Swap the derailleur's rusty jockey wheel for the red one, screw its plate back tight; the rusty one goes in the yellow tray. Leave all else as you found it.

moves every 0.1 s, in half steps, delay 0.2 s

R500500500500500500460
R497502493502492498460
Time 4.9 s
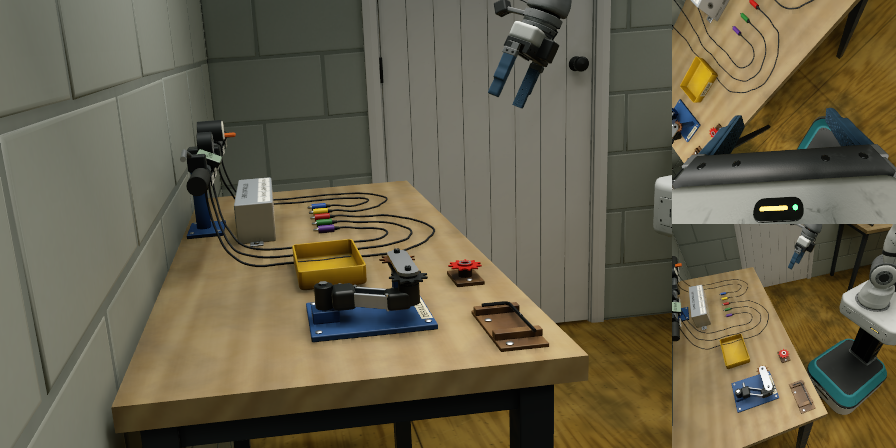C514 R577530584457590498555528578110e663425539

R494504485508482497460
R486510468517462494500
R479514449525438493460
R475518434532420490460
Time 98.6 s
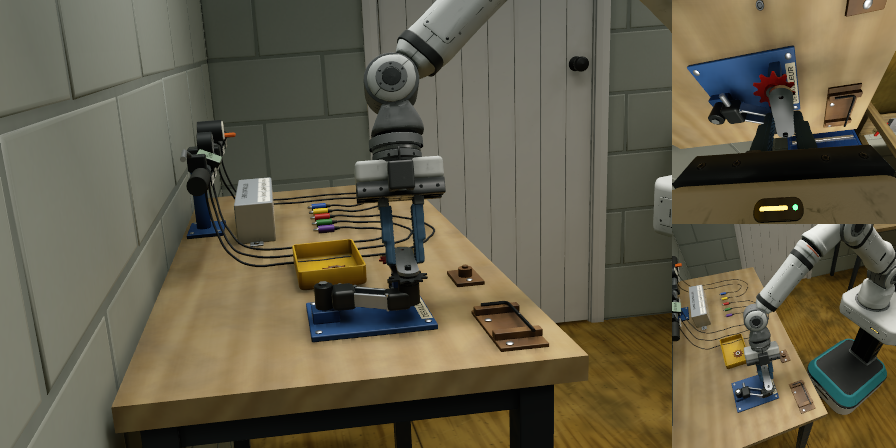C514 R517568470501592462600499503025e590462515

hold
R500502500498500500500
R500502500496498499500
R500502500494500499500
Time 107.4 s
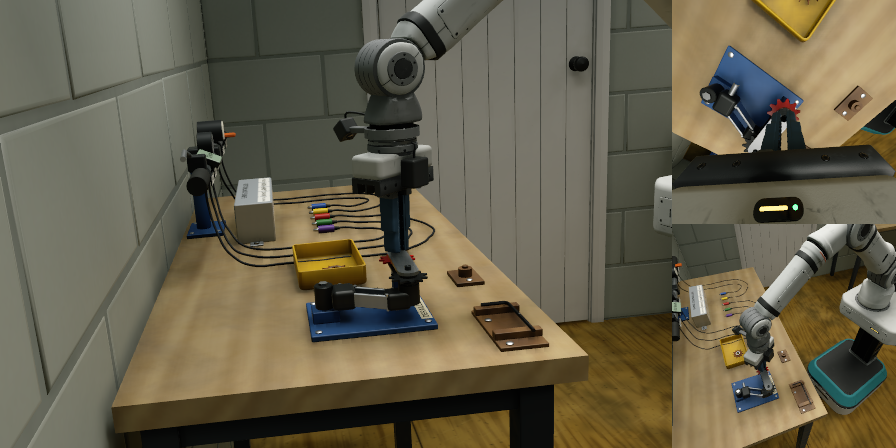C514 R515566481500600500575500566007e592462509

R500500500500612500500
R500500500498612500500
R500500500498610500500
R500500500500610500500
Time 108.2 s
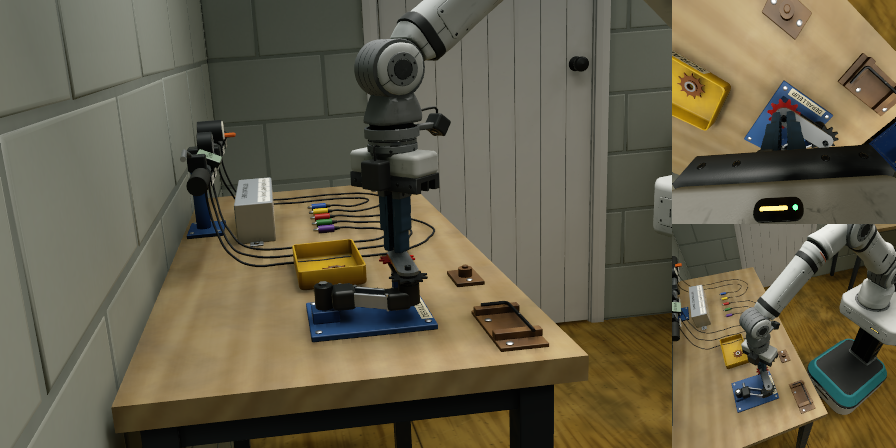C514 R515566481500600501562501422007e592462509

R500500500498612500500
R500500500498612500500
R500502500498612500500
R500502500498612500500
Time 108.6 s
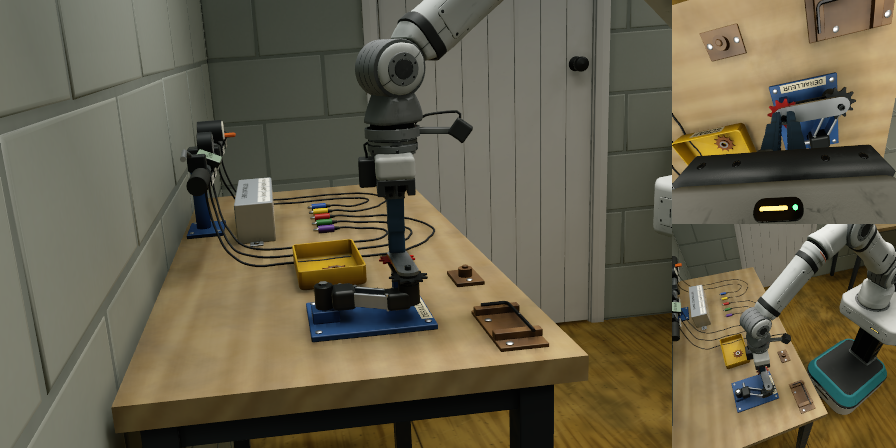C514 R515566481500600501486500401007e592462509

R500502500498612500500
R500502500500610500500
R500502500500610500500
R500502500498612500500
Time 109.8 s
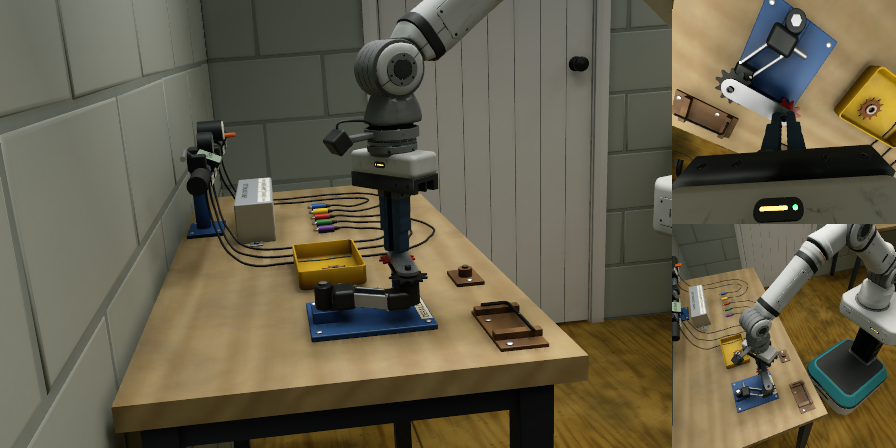C514 R516566481500600500437500577009e592462509

R500498500
hold
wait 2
R500500500500456500500
R500500500500410500500
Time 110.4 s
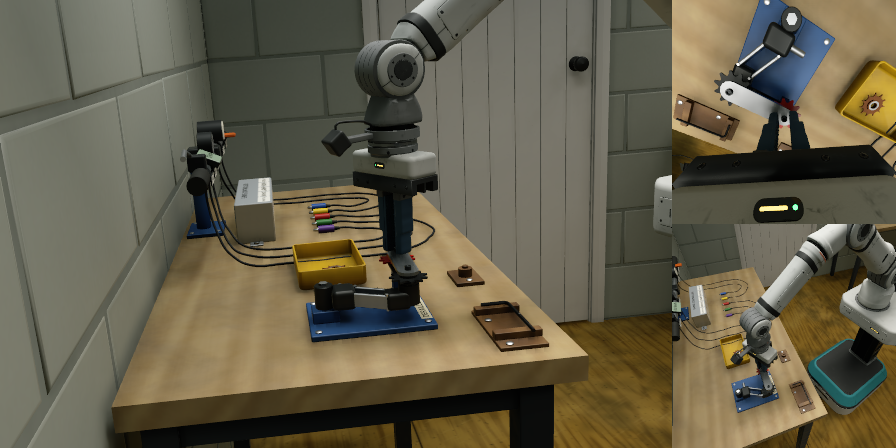C514 R516566481500600500438500579014e592462509

R500500500500390500500
R500498500500388500500
R500498500500388500500
R500498500502388500500
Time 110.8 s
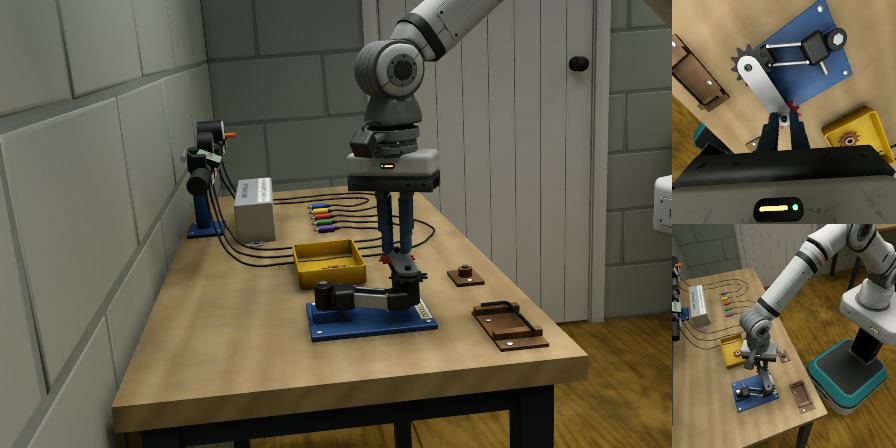C514 R516566481500600500404500529014e592462509

R500500502502390500500
R502500500500390500500
R502498500500388500500
R500498500502388500500
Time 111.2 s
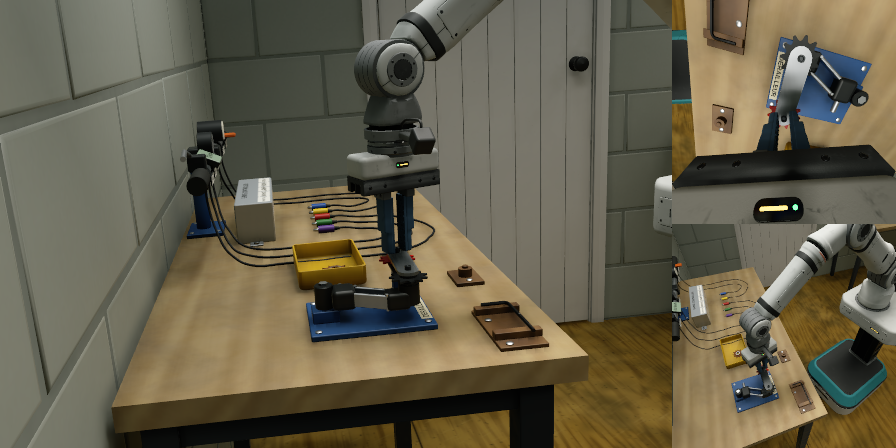C514 R515566481500600500413500450014e592462509

R500500500502388500500
R500500500500388500500
R500498500500388500500
R500498500502390500500
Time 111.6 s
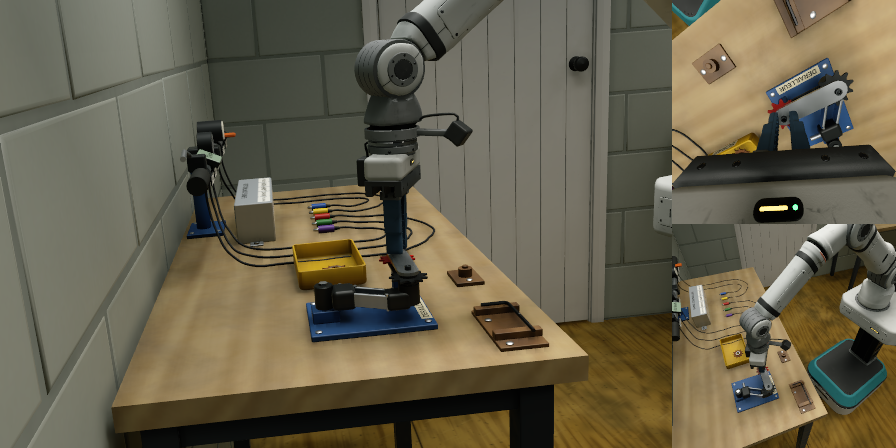C514 R516566481500600500477500403014e592462509

R500500500502390500500
R500500500502388500500
R500498502500388500500
R500498500500388500500
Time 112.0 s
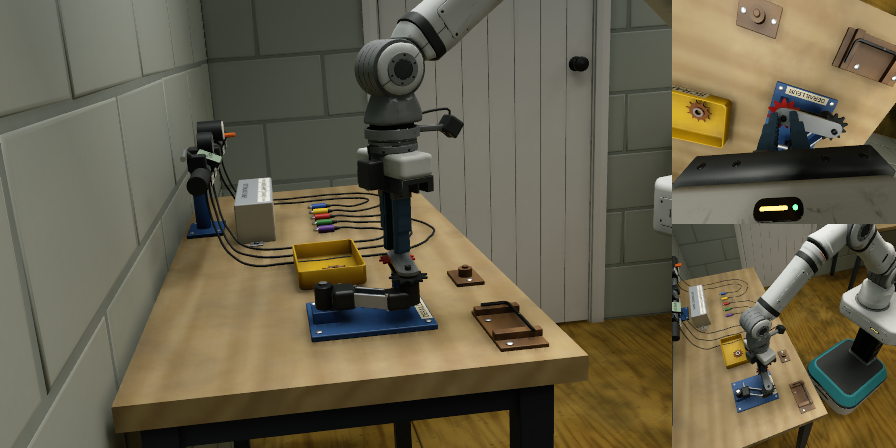C514 R515566481500600500555501416014e592462509

R500498500502388500500
R502500500502388500500
R502500500500390500500
R500498500500390500500
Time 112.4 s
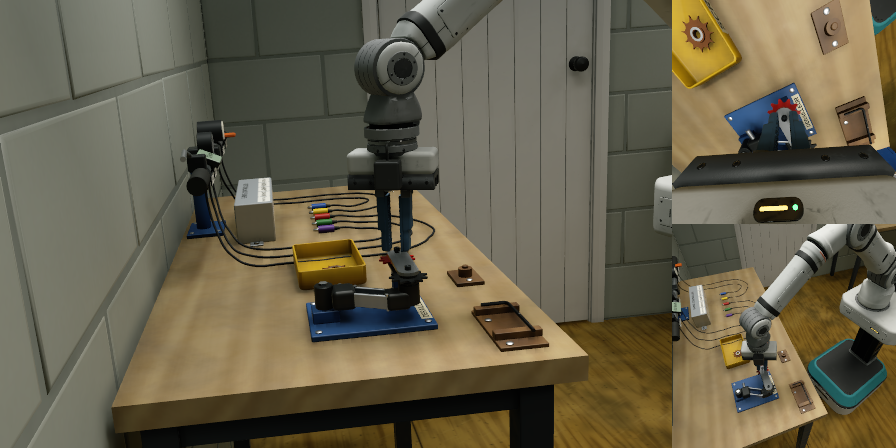C514 R515566481500600500598500483014e592462509

R500498500502388500500
R500500500502388500500
R500500500500388500500
R500498500500388500500
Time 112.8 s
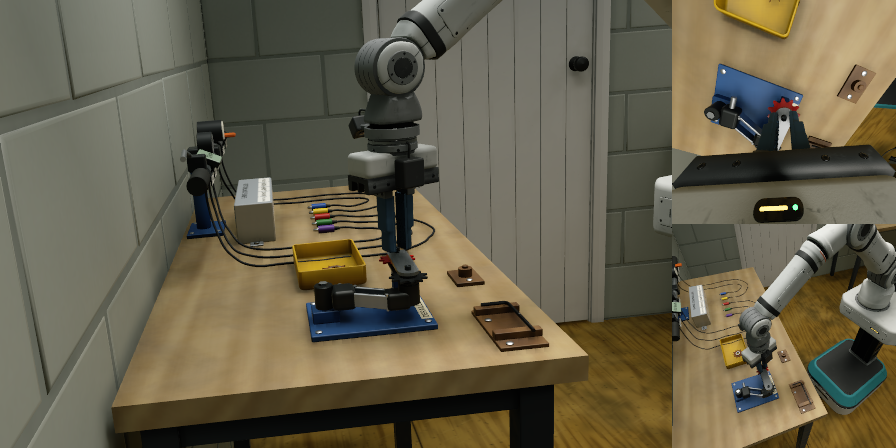C514 R516566481500600500580500559014e592462509

R500498500500388500500
R500498500500396500500
R500500500500434500500
hold
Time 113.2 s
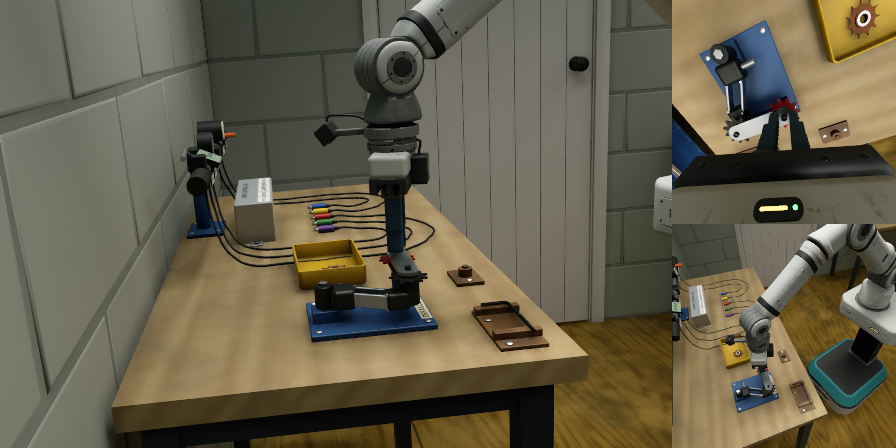C514 R515566481500600500512500599014e592462509

hold
R502500500500500500500
hold
R500498500500500500486
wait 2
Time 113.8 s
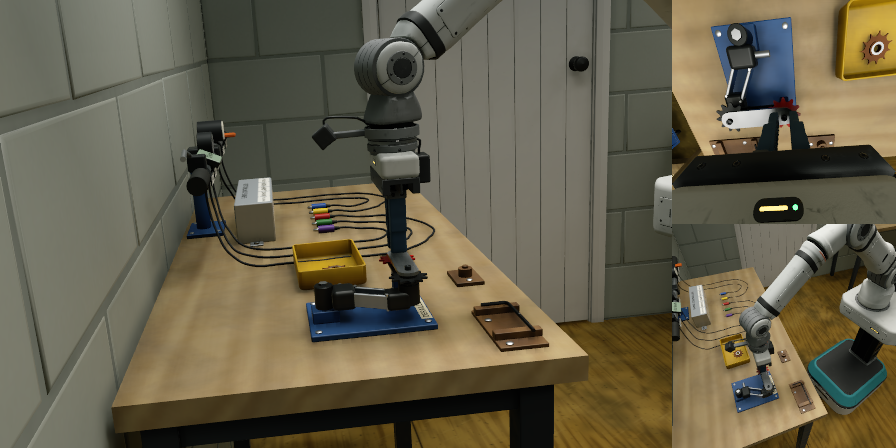C514 R516566481500600500493500600014e592462509

hold
hold
hold
R500500500500508500500
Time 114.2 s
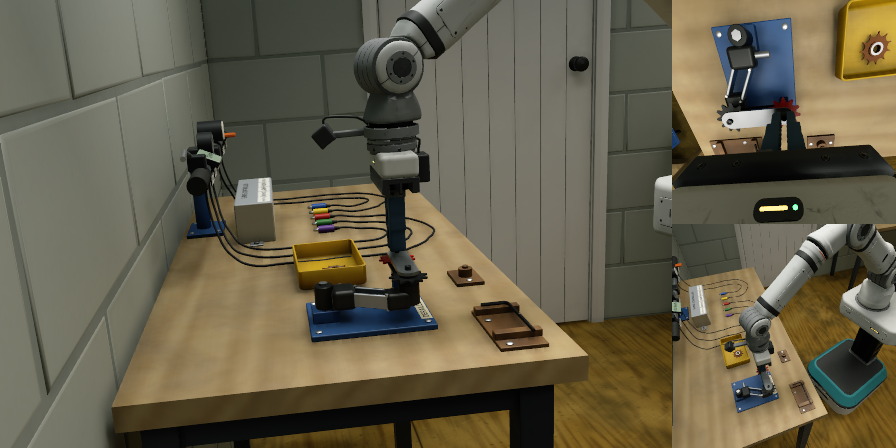C514 R515566481500600500493500600007e592462509

R500500500500546500500
R500500500498586500500
R500500500498606500500
R500500500500610500500
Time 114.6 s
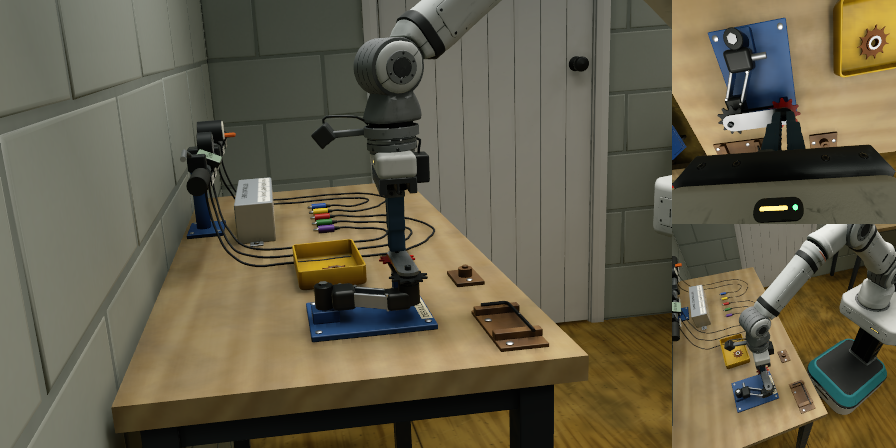C514 R515566481500600500506500600006e592462509

R500500500500612500500
R500500500500612500500
R500500500500612500500
R500500500500612500500
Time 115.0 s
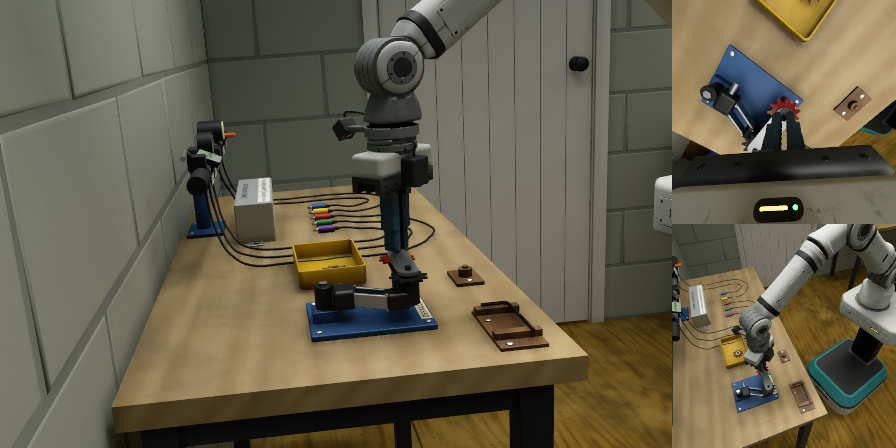C514 R515566481500600500575500566006e592462509

R500500500498612500500
R500500500498610500500
R500500500498610500500
R500500500500612500500
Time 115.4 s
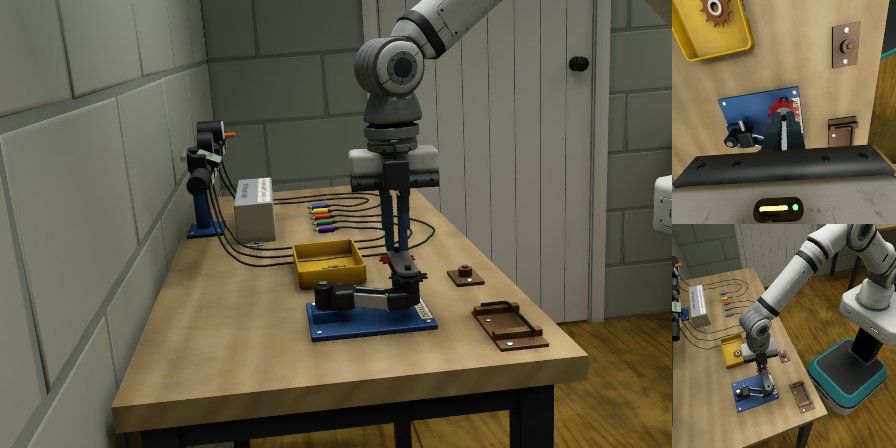C514 R515566481500600500600500490006e592462509

R500500500500612500500
R500500500500612500500
R500502500498612500500
R502502500498612500500
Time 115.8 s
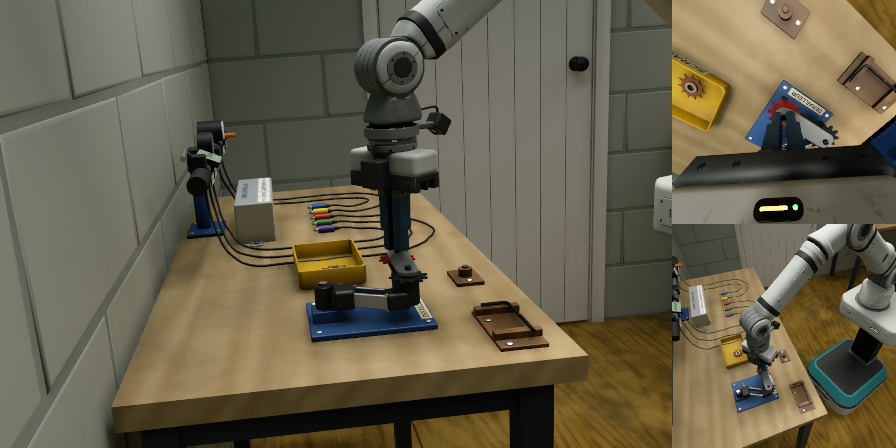C514 R515566481500600501561500421006e592462509

R502502500498612500500
R502502500500612500500
R502502500500610500500
R502502500498610498500
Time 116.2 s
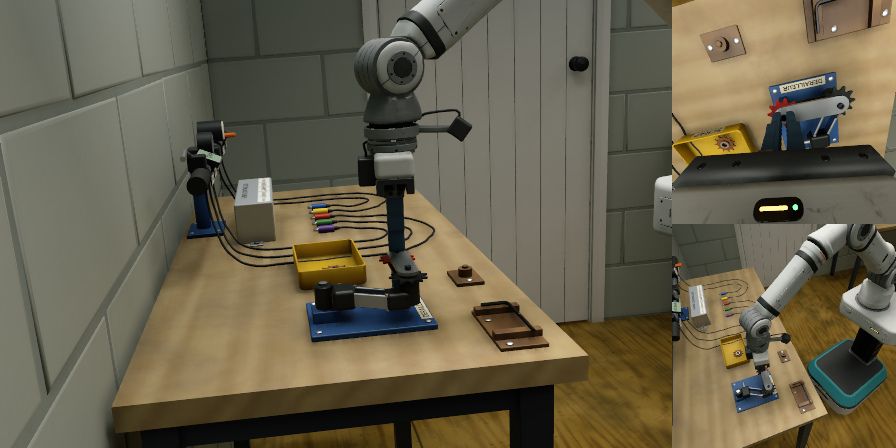C514 R515566481500600500485500401006e592462509

R502502500498612500500
R500502500498612500500
R500502500498612500500
R500502500498612500500
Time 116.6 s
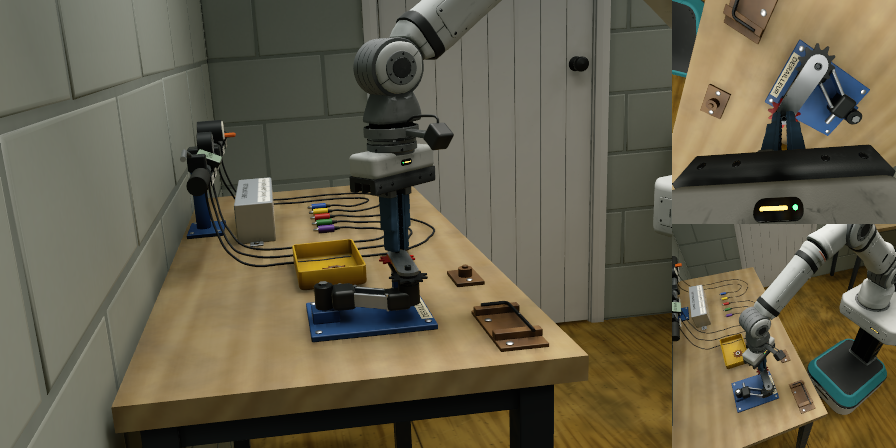C514 R515566481500600500418500443006e592462509

R500502500500612500500
R500502500500612500500
R500502500498612500500
R500502500498604500510
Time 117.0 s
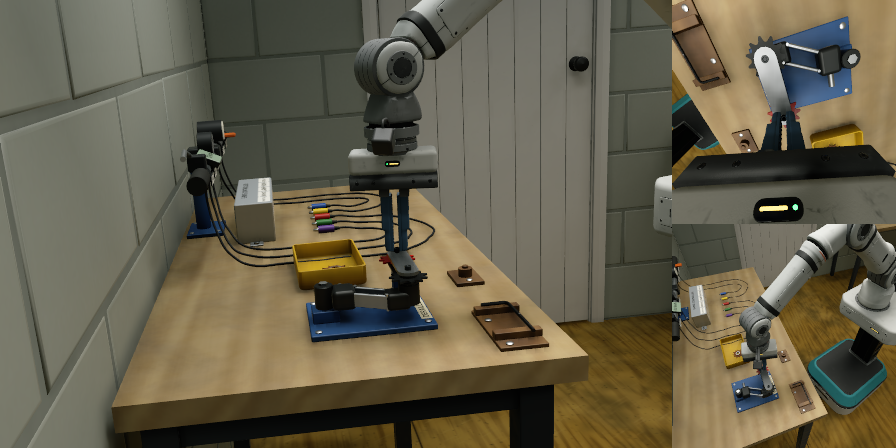C514 R515566481500600500402500521006e592462509

R500502500500566500508
R500502500500524500500
hold
R502498500500500500500
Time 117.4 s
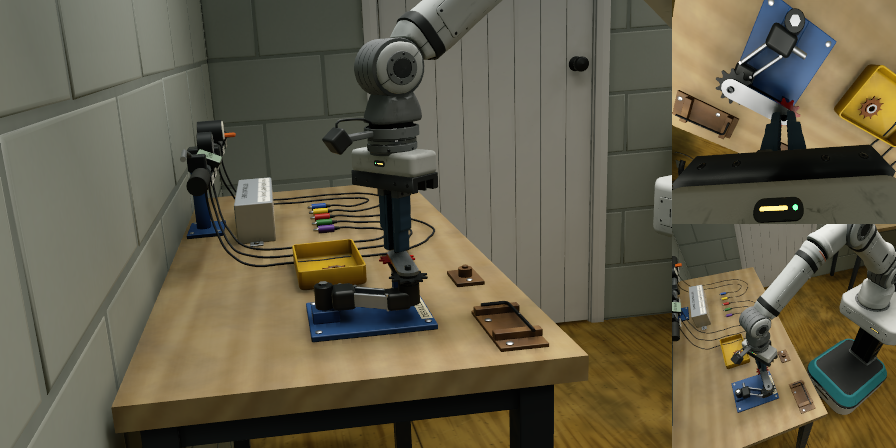C514 R515566481500600500438500578012e592462509

hold
hold
hold
R500500500500454500500
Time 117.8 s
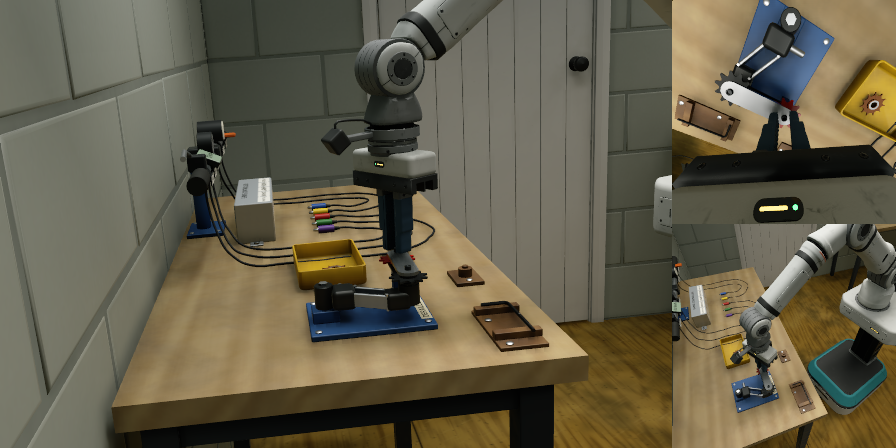C514 R516566481500600500439500579014e592462509

R500500500500410500500
R500500502500390500500
R500498502500388500500
R500498500500388500500
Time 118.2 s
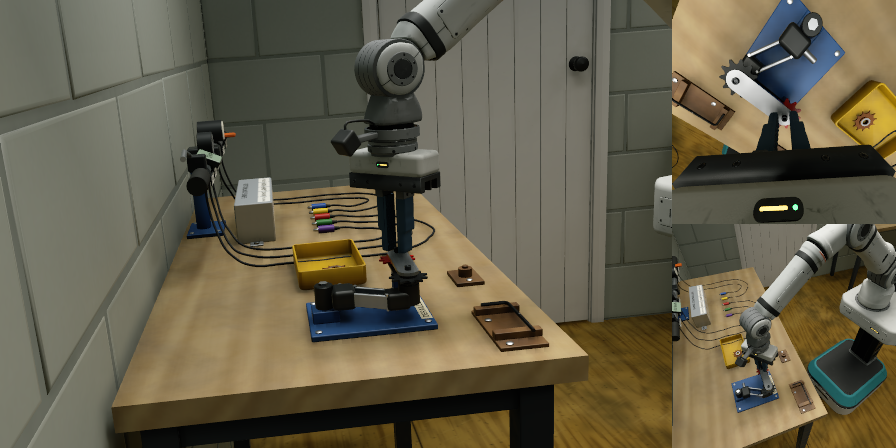C514 R516566481500600500417500556014e592462509

R500500500502388500500
R500500500502388500500
R500500500500388500500
R502500500500390500500
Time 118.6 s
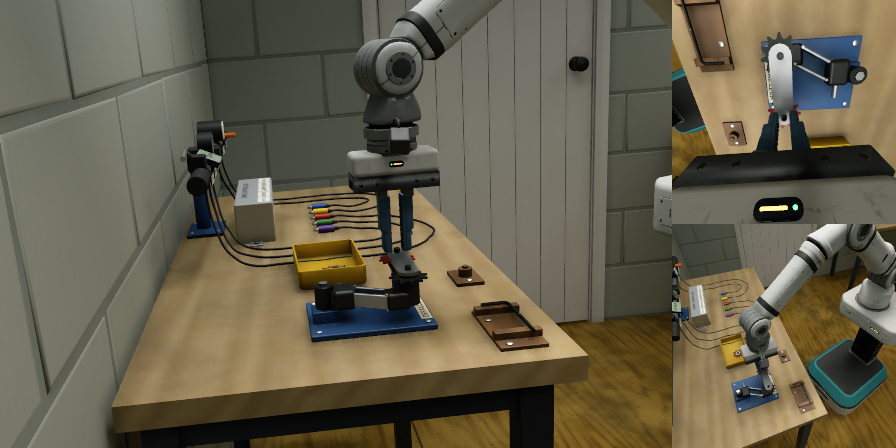C514 R515566481500600500402500478014e592462509

R502500500500390500500
R500498500500388500500
R500498500502388500500
R500500500502388500500
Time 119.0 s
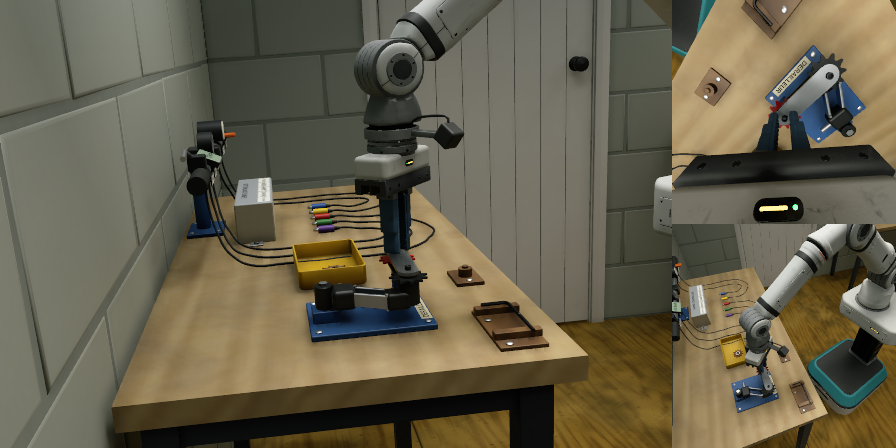C514 R516566481500600500448500414014e592462509

R500500500500388500500
R500500500500388500500
R500500500500390500500
R500500500502388500500
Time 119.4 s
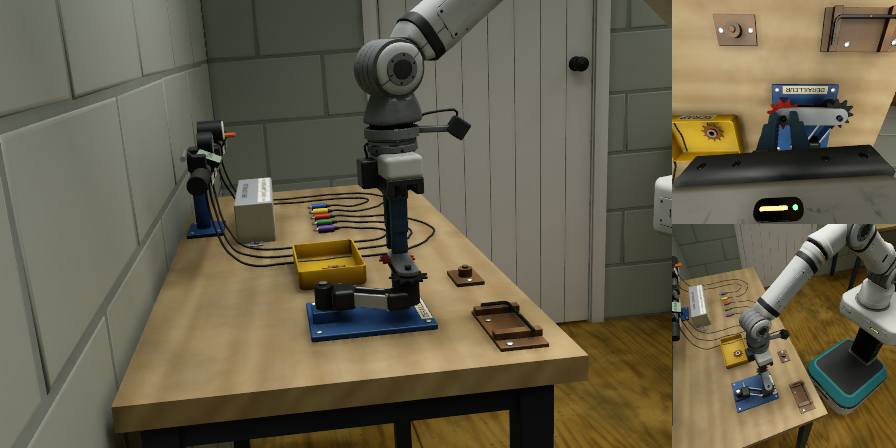C514 R516566481500600500527500404014e592462509

R500500500502388500500
R500498500500388500500
R500498500500388500500
R500500502500388502500
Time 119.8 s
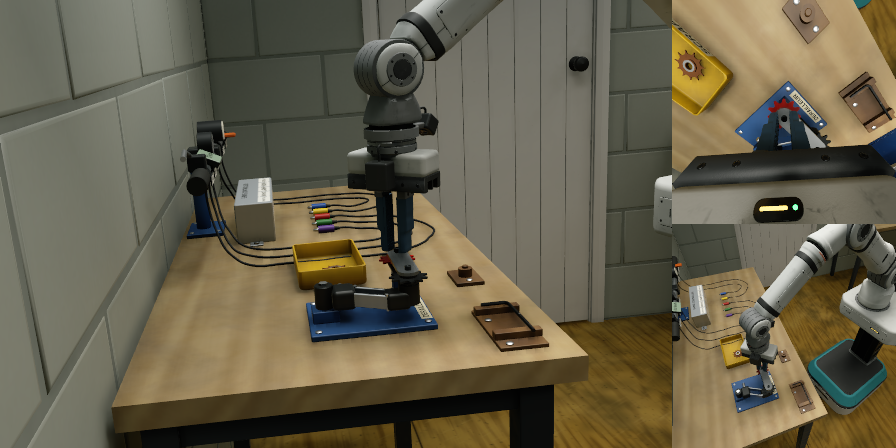C514 R515566481500600501589500454014e592462509

R502500500500390502500
R502498500502390500500
R500498500502388500500
R500500500500388500500
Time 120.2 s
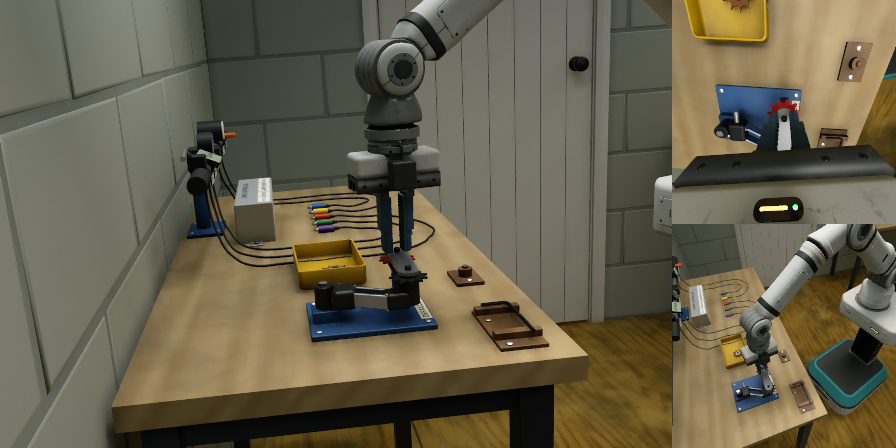C514 R515566481499600500595501532014e592462509

R500500500500388500500
R500500500500388500500
R500500500500396500500
R500500500500434500500
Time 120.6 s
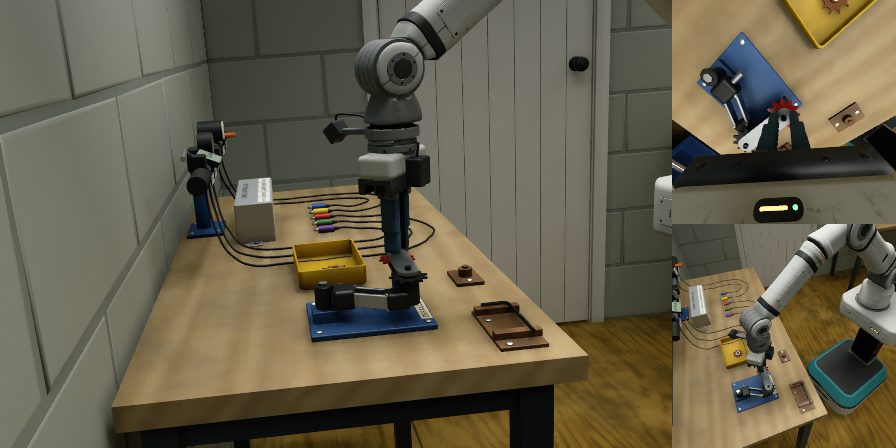C514 R516566481500600500541500591014e592462509

hold
R500500500500496502500
hold
R502498500500500500500
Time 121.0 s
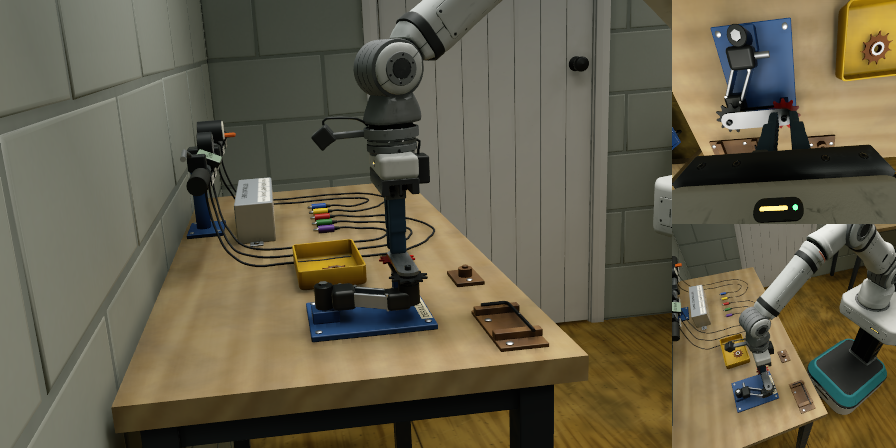C514 R515566481500600500493500600014e592462509

hold
hold
R500500500500500500486
hold
hold
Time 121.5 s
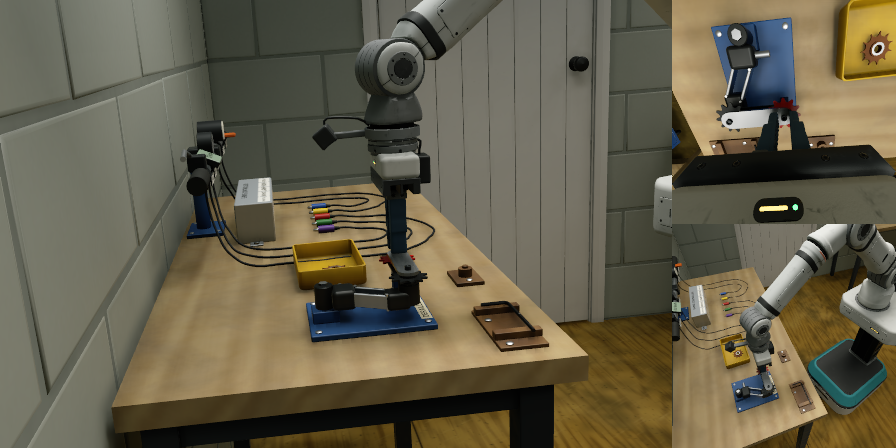C514 R516566481500600500492500600014e592462509

hold
R500500500500508500500
R500500500500546500500
R500500500500586500500
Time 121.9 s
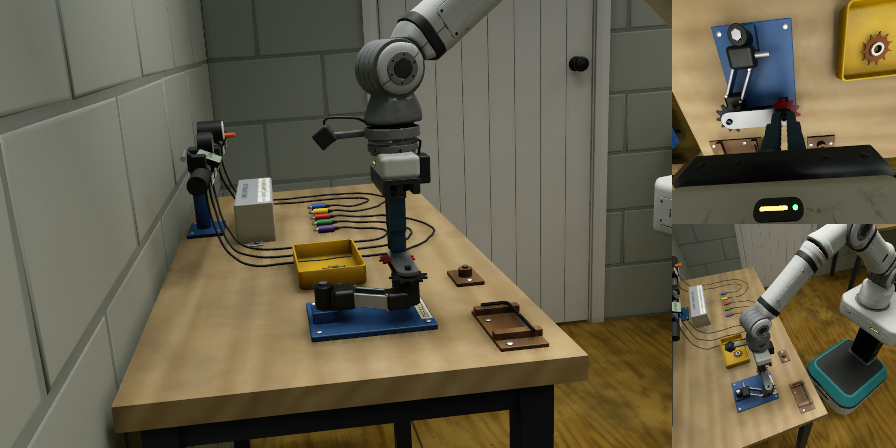C514 R516566481500600500492500600007e592462509

R500500500500606500500
R500500500498610500500
R500500500498612500500
R500500500500612500500
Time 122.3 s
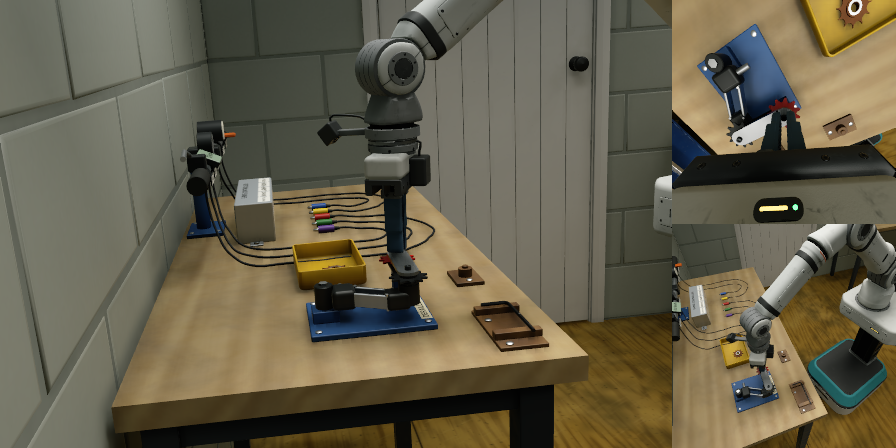C514 R516566481500600500543500590007e592462509

R500500500500612500500
R500500502498612500500
R500500502498612500500
R500500502500612500500
